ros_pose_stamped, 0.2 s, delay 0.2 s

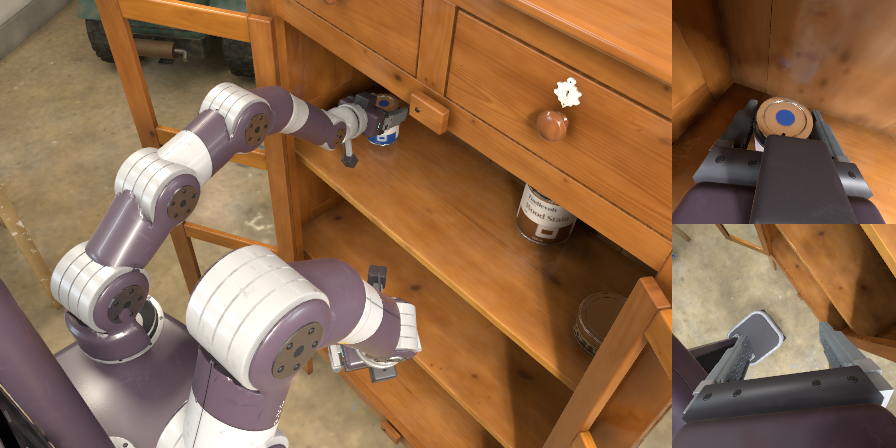R 322 -92 1081, 20 33 -92, 88 -47 2, 94. L 762 346 1055, 91 21 -35, 22 -98 0, 73. Camera -16 -436 1919, 42 52 -75, 77 -64 -1
right_pose: {position: {x: 0.3216, y: -0.0920, z: 1.0815}, orientation: {x: -0.840, y: -0.506, z: -0.175, w: 0.091}}
right_gripper: {position: 0.0940}
left_pose: {position: {x: 0.7621, y: 0.3463, z: 1.0551}, orientation: {x: -0.817, y: -0.092, z: -0.566, w: 0.064}}
left_gripper: {position: 0.0734}

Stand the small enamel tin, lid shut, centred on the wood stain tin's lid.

right_pose: {position: {x: 0.3217, y: -0.0920, z: 1.0814}, orientation: {x: -0.840, y: -0.506, z: -0.176, w: 0.091}}
left_pose: {position: {x: 0.7626, y: 0.3468, z: 1.0399}, orientation: {x: -0.817, y: -0.091, z: -0.566, w: 0.064}}
left_gripper: {position: 0.0643}
